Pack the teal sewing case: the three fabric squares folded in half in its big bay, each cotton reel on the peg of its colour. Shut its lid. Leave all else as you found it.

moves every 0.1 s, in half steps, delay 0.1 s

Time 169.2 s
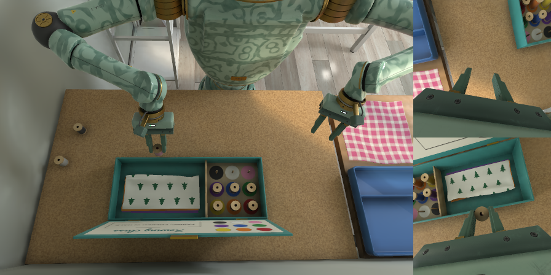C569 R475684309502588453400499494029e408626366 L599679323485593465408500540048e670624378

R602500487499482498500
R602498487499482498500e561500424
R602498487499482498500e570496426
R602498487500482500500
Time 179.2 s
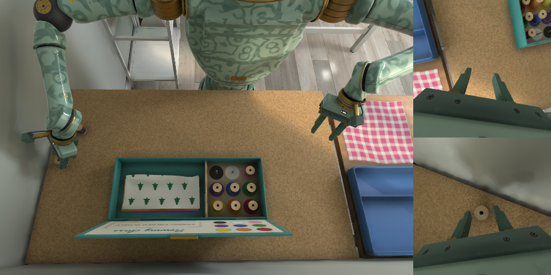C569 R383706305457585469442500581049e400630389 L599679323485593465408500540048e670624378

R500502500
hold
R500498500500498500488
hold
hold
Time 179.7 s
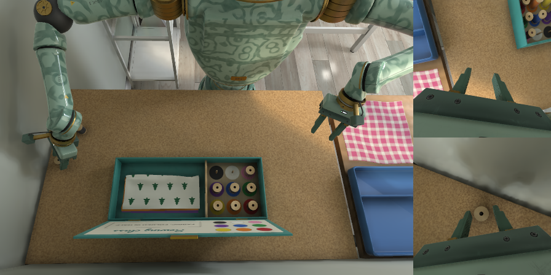C569 R382706305457585469441500581037e400630389 L599679323485593465408500540048e670624378

hold
R501500502500500500486
hold
hold
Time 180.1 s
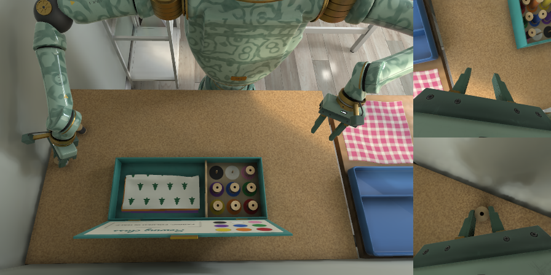C569 R383706305457585469441500581029e400630389 L599679323485593465408500540048e670624378

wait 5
R500488500
R500476500
R500468500
R500466500
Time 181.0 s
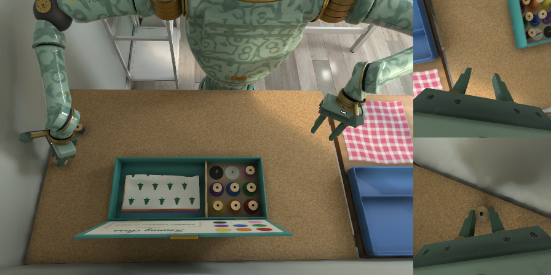C569 R383702305458585469441500581029e399629390 L599679323485593465408500540048e670624378

R508462500500498500500
R518458499500496500500
R522452498500496500500
R525454499500494500500
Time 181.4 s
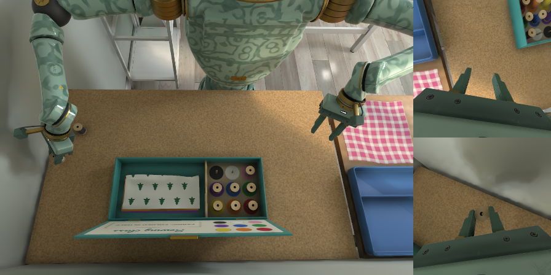C569 R386693305458585468439500579029e399627392 L599679323485593465408500540048e670624378

R537462500500490500500
R551470498500486500500
R557474496500486500500
R563474496500484500500
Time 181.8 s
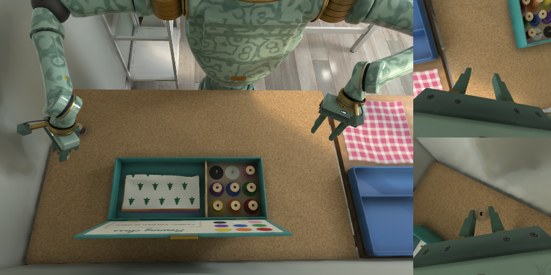C569 R396686305461585464432500574029e399626394 L599679323485593465408500540048e670624378

R584484495500480500500
R604494493500476500500
R615500494500474500500
R615500494499474498500
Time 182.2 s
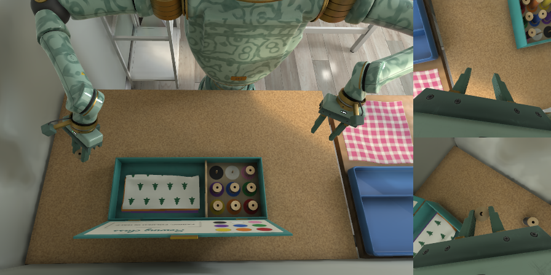C569 R417684303467585458421499561029e399627389 L599679323485593465408500540048e670624378

R615500494499474498500e510502455
R615500496501474498500e516500446
R615498494500474500500
R615500496500474500500
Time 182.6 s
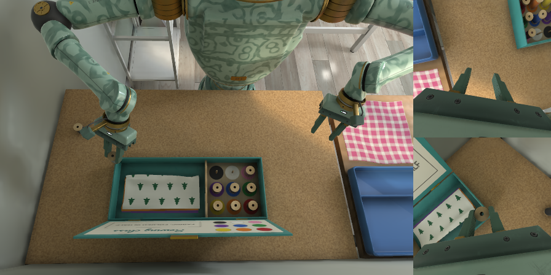C569 R442684302476585452410500544029e403628378 L599679323485593465408500540048e670624378

R615500496500474500500
R615500496499474498500
R615500494501474498500
R615498494500474500500e551502423
